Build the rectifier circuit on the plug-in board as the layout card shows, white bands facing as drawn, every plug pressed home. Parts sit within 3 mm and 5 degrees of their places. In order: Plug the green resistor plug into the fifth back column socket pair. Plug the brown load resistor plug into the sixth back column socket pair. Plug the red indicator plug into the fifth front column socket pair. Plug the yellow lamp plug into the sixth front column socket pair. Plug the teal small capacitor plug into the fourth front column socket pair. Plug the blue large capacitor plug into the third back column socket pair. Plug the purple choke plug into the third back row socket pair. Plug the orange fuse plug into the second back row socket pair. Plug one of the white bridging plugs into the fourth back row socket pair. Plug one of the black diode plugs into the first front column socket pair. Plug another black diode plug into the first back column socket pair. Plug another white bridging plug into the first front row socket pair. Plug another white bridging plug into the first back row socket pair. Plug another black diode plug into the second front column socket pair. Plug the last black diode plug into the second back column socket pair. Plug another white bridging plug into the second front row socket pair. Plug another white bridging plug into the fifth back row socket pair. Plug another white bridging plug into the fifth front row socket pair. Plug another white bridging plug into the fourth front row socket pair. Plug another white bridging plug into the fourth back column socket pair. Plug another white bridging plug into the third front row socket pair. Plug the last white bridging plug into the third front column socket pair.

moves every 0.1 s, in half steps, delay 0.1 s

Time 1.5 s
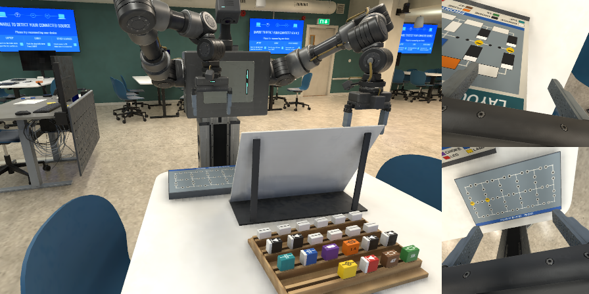C519 R493550487500600500402500481110e442470453 L612558449500600500598500519110e635473504

hold
R500496500 L500496500
R500488500e500488500 L500488500e500488500
R500474500e500474500 L500474500e500474500
R499460501e500460500 L500460500e500460500
R499450501e499452501 L499450501e499454501
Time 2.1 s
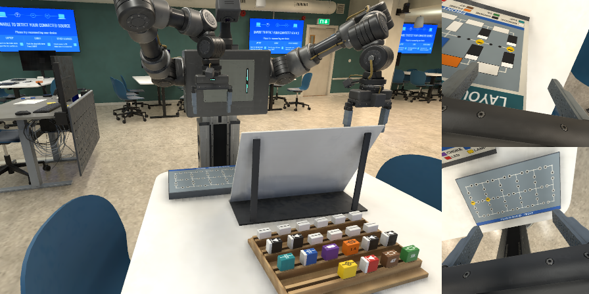C519 R493548486500600501402500481110e442467453 L612556449500600500598500519110e635471504

R500444500e496448504 L499442501e499450501
R500448500e497450503 L500446500e499452501
R500454500e500454500 L500454500e500454500
R500456500e501456499 L500458500e500454500
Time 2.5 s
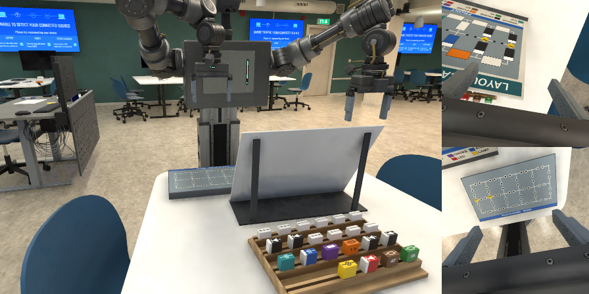C519 R493537487500600500402500481110e442458454 L612545449500600500598500519110e634461505

R500456500e501456499 L500456500e500456500
R500454500e500454500 L500454500e500454500
R499454501e500454500 L499454501e500454500
R499452501e500452500 L499452501e500454500
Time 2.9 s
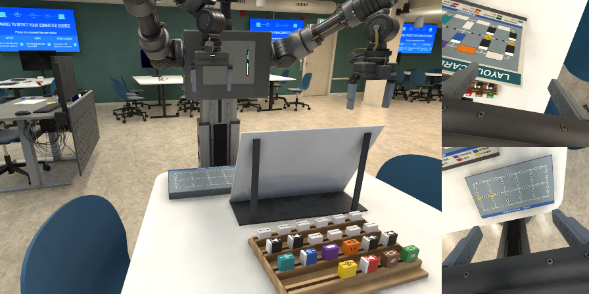C519 R493528487500600501402500481110e442449454 L612536449500600500598500519110e634452505

R500454500e500454500 L500452500e500452500
R500456500e500456500 L500456500e500456500
R500458500e500458500 L500456500e500456500
R500456500e500456500 L500456500e500456500
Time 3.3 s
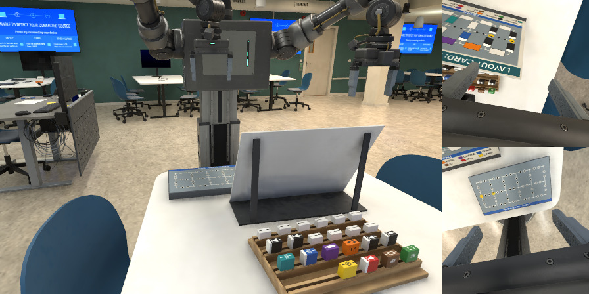C519 R493519487500600501402500481110e442439454 L612527449500600500598500519110e634443505

R500458500e501458499 L500458500e500458500
R500462500e503460497 L500462500e501460499
R500474500e506470494 L500474500e503468497
hold
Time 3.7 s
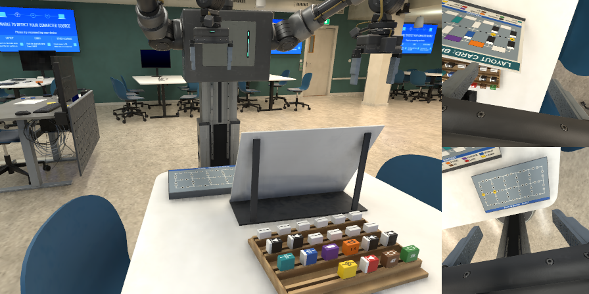C519 R493511487500600501402500481110e442431453 L612519449500600500598500519110e634435505

hold
R500500500
hold
hold
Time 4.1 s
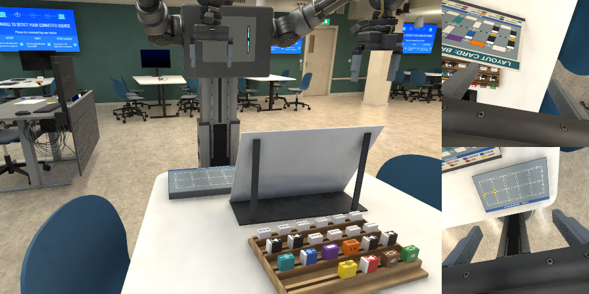C519 R494509486500600501402500481110e442429453 L612518449500600500598500519110e635433504

hold
B500500498
L500498500 B500500492
B501500481
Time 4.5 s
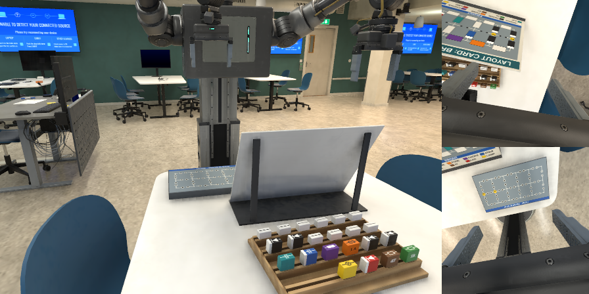C519 R493509487500600500402500481110e442429453 L612518449500600500598500519110e635432504

R497500500 B502500469
B502500458
L494500497 B502500449
B503500440
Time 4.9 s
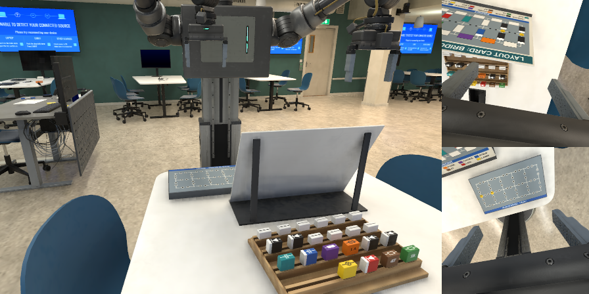C519 R488509487500600500401500489110e434429457 L603517441500600500599500511110e630432494

R497498503 L496498499 B504500433
B504500426
B504500421
B504500417
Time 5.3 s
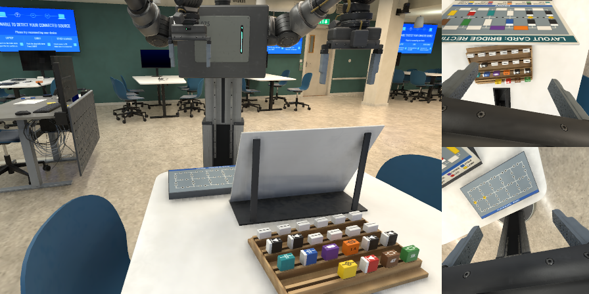C519 R474509490500600501400500508110e415429471 L578517423500600500600500493110e614432470

B504500415
R499500501 B504500414
B504500415
B504500417
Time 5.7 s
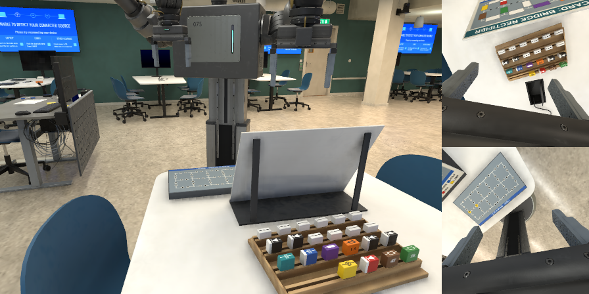C519 R457509498500600501405500531110e396429493 L542517408500600500595500469110e589432445

B504500421
B504500427
B503500434
B503500441
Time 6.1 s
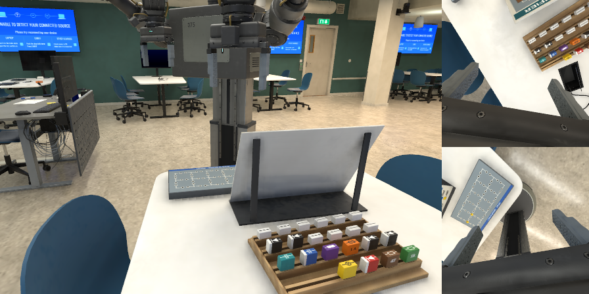C519 R443509509500600501414500551110e383429517 L506517402500600500586500449110e560432428

B503500450
L504500501 B502500460
B501500470
B501500481
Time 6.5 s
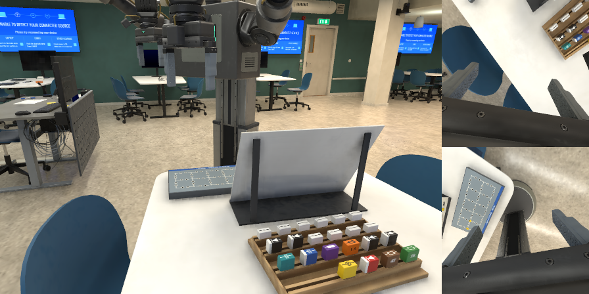C519 R435509518500600501424500564110e376429538 L480517403500600500576500436110e536432419

R504498499
L504500499
R503500497
hold
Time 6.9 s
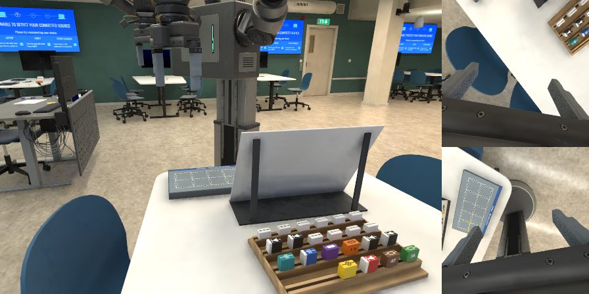C519 R434509520500600500425500566110e376429539 L476517403500600500575500434110e534432418

hold
hold
L521512495500504500493
L549528489500506500483
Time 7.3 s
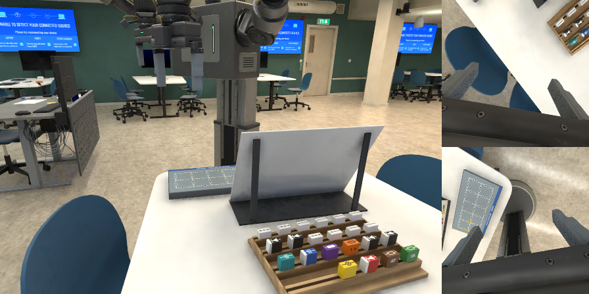C519 R434509519500600501425500566110e376429539 L477517403500600500575500434110e535432418

L578546483500510500500
L593554479500512500486
L600560477500514500500
L599560479500514500492e585540496
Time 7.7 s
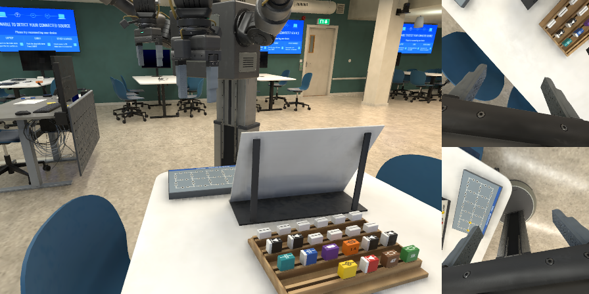C519 R434509519500600501425500566110e376429539 L492527399500600500570500429083e551440416

L599560479500514500500
L597558480500512500491e582554502
L599560479499512499500e582560504
L599562476499514499492e575558509
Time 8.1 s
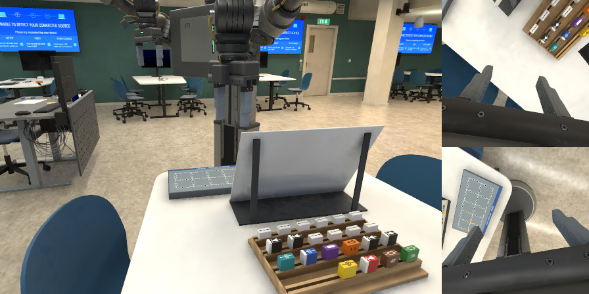C519 R434509519500600500425500566110e376429539 L512539395500600500563500422066e568450416

L597562474500514500500e574562513
L594562474500512500492
L594562474500512500500
L594560474499512499492e560556522
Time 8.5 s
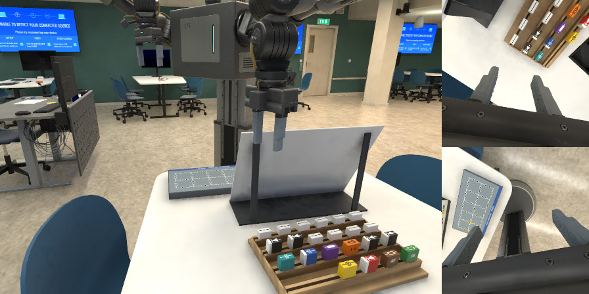C519 R434509519500600501425500566110e376429539 L529550390500600500556501417050e579459418

L597562474499512499500e560560524
L597560474499512499494e551550525
L599562473500512500500e543542522
L596560473500512500500e534538519
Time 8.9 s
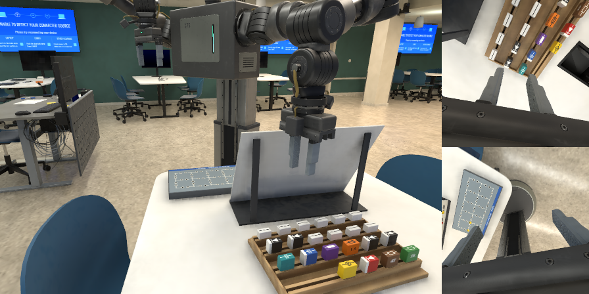C519 R434509519500600500425500566110e376429539 L548562385500600500549500413036e590470422

L596558476499510499500
L596556476497512500500
L597556474499512501500
L600556474500512500500
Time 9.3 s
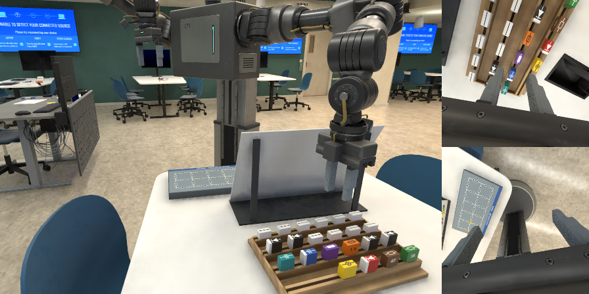C519 R434509519500600501425500566110e376429539 L568574380500600500542500409036e595476426

L600556474499512499500
L599554476499512499500e491534497
L594552477499512499500e484536493
L586550480499512501500e477538489
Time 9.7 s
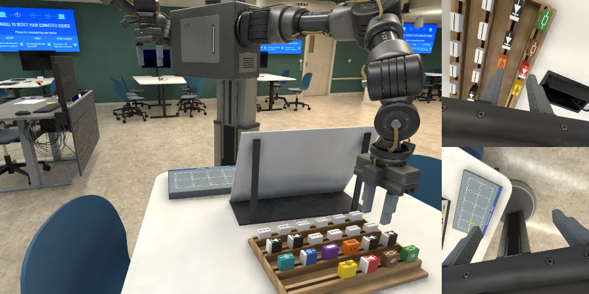C519 R434509519500600500425500566110e376429539 L590587374500600501533501406036e594483425

L568542482499514501500e474538489
L548534491499512499500
L524520495499508499500
hold
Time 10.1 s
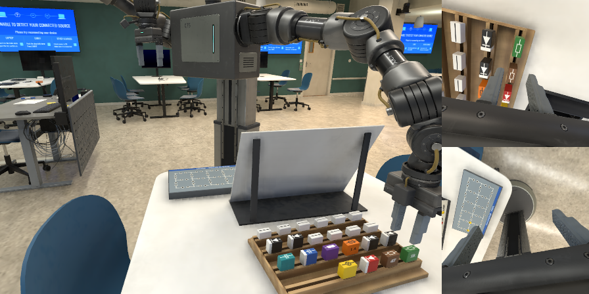C519 R434509519500600501425500566110e376429539 L603595371500600500525500403036e590490423

hold
hold
hold
hold
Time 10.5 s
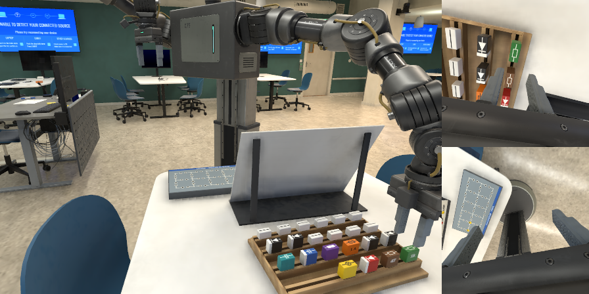C519 R434509519500600501425500566110e376429539 L603595371500600500524500403036e590490423

hold
L499500499
hold
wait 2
L517510511500496500500
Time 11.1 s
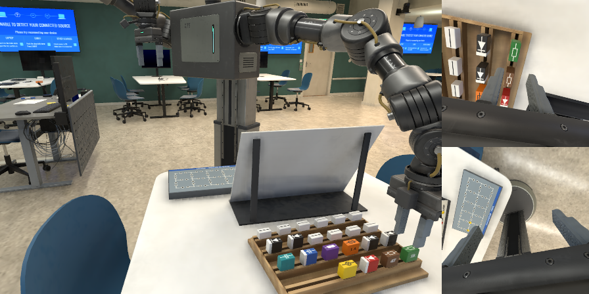C519 R434509519500600501425500566110e376429539 L603595371500600500524500403036e589490423

L533524521500494500500
L536548521500494500500
L521566512
L509566506500498500500
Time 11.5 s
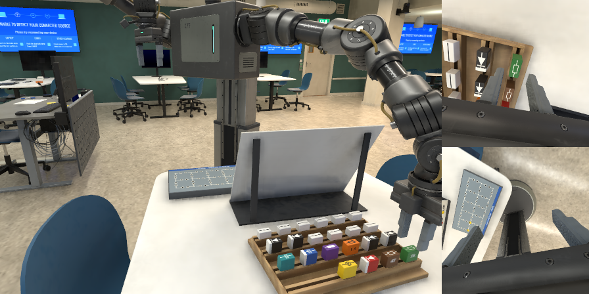C519 R434509519500600500425500566110e376429539 L609604374500600500527500404036e589496424

L501552501
L500528500
hold
hold
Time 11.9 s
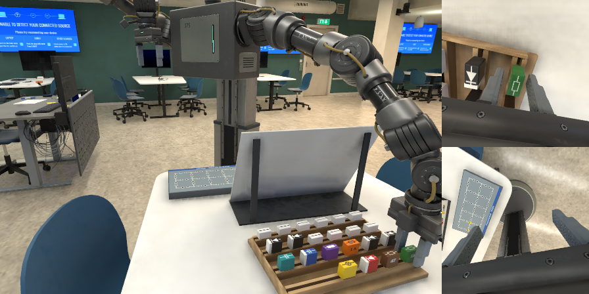C519 R434509519500600501425500566110e376429539 L609611374500600500528500404036e585503424

L499498501500500500464
hold
hold
L500500500
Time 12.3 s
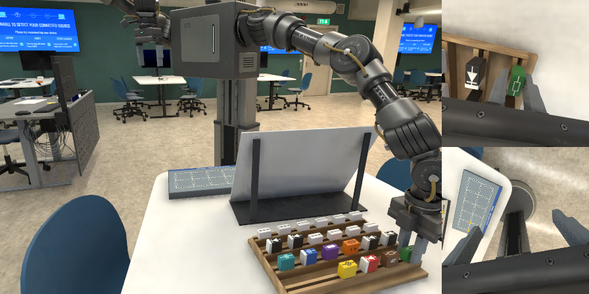C519 R434509519500600501425500566110e376429539 L609611375500600500528500404016e585503424

hold
hold
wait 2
L497472500500502500500
L490446499
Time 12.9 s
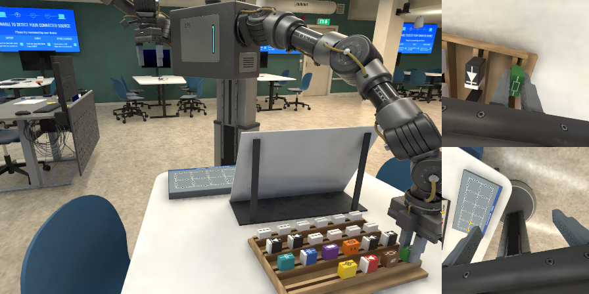C519 R434509519500600501425500566110e376429539 L609610375500600500528500404016e586502424

L463426501501506501500
L429424501503508503500
L404430502504510501500
L395442499504510501500
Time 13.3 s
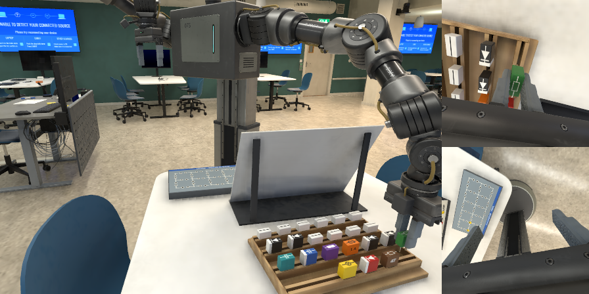C519 R434509519500600501425500566110e376429539 L602598374499600500525500403016e591490425

L390450499504512501500
L388454500504510501500
L388456503506510500500
L387458505504512501500e467480476
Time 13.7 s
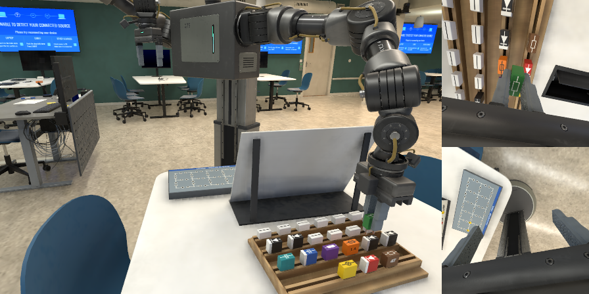C519 R434509519500600501425500566110e376429539 L581588374499600503518503402016e591484424

L386462506504514501500
L388466509503514500500
L384468510503516500500
L383470512504518501500
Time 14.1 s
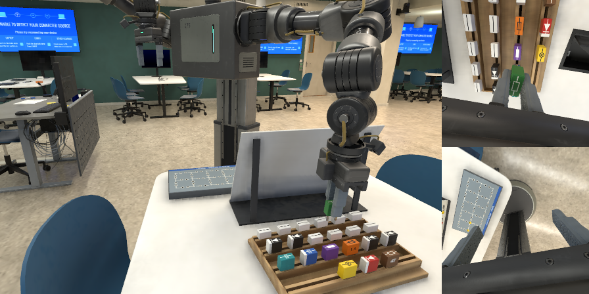C519 R434509519500600501425500566110e376429539 L559580376499600505509505401016e584481419

L387474516504520501500
L386476520503522500500
L384478524503524500500e430486474
L385482530501526501500
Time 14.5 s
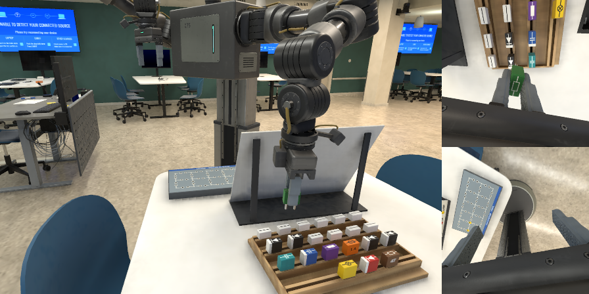C519 R434509519500600501425500566110e376429539 L536575379500600507496507400016e573479414

L390486536501528501500
L392490543501530501500
L395494551501534501500
L401500560500536500500
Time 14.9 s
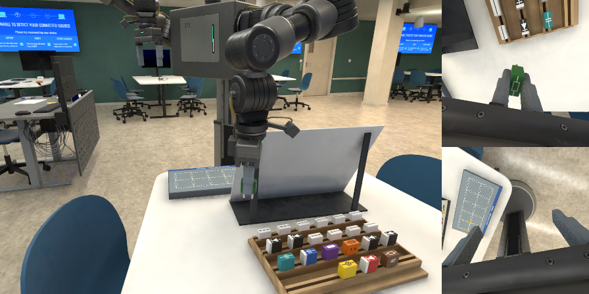C519 R434509519500600501425500566110e376429539 L514572385501600508477508403016e559477410

L406506568500538500500e429500490
L411510578500540500500e429498495
L424514588500540503500
L435518593499540501500
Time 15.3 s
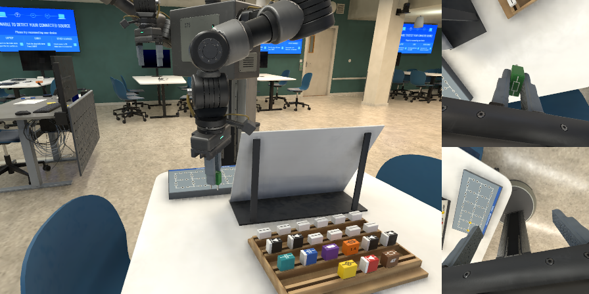C519 R434509519500600501425500566110e376429538 L492573401503600507449508414016e542478408

L449524598499540501500
L454524603499538501500
L462528608499536504500
L468528611497536503500e441522507
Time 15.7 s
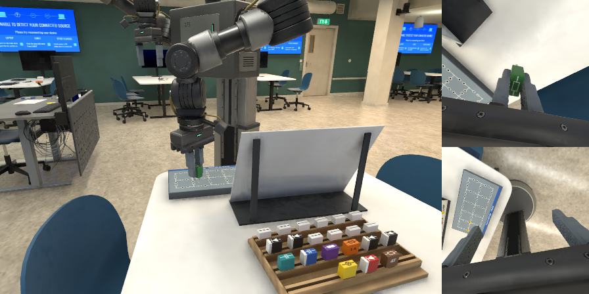C519 R434509519500600501425500566110e376429538 L483577418504600505430507429016e534481408

L476530611497534503500e438524509
L481530612499532501500e431530514
L485532613500528503500e432538518
L488534613499528504500
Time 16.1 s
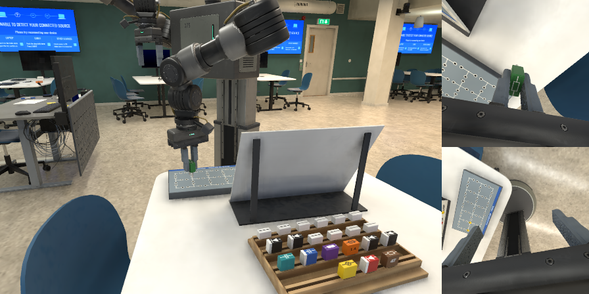C519 R434509519500600500425500566110e376429539 L477584443503600502414504449016e518488411

L490532610497528503500
L492534612497528503500
L493538605499526501500
L494538592500524503500
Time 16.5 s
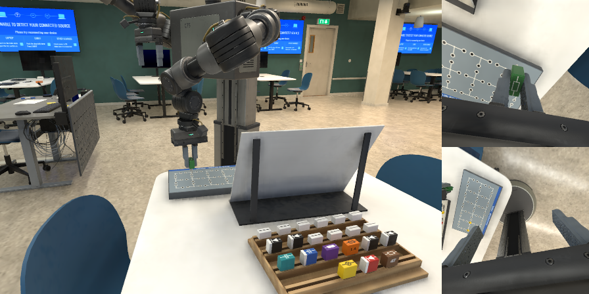C519 R434509519500600501425500566110e376429539 L476590462501600501407501464016e506495416

L497536567499524501500
L498532540499520501500
L500520517500512500500
L501508504
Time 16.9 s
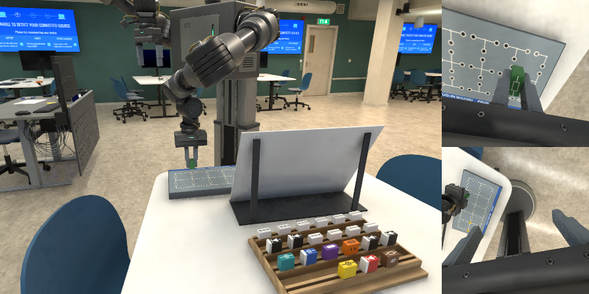C519 R434509519500600501425500566110e376429539 L475597477500600500402500480016e495505424

hold
hold
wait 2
L501518501
L504538501
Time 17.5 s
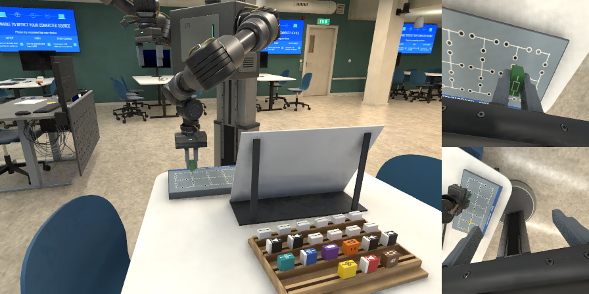C519 R434509519500600501425500566110e376429539 L475598477500600500402500481016e495506425

L504552501e511536508
L503554500e514534508
L500548500e511530508
L500538500
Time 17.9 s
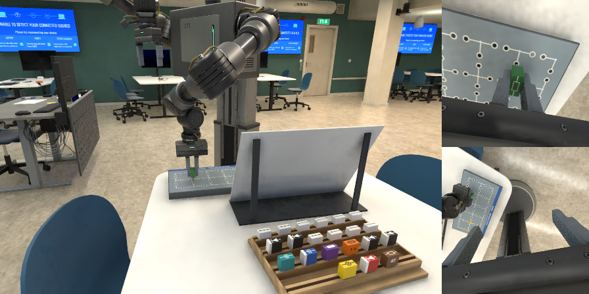C519 R434509519500600501425500566110e376429539 L475608477501600500402501481016e497513427

L500532500499500501500
L500524500
L500522500
L500526500
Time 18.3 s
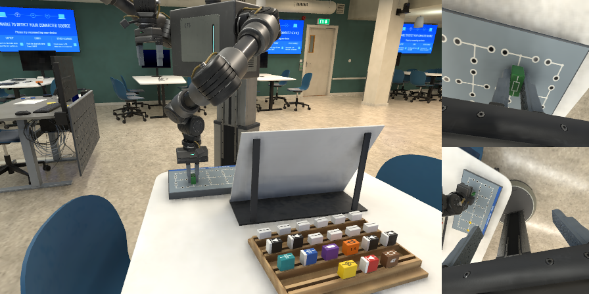C519 R434509519500600500425500566110e376429539 L476612477500600500402500482016e498516427

L500526500500500500500
L500520500
L499504499
L499492499
